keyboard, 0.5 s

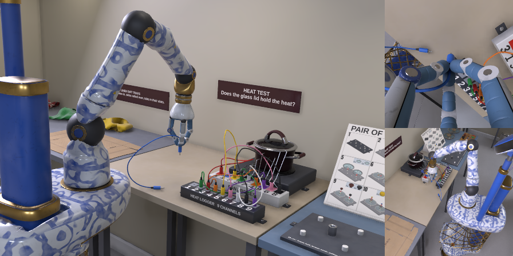R -29 423 1464, -5 100 0, 94 4 -35, 2, tips 0 -8 146, 9 5 146, -8 5 147. Base. Camera 590, 1 24 97, 100 -4 0

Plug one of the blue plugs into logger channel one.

> d48 f23 s82 k1 e34 j2 x2
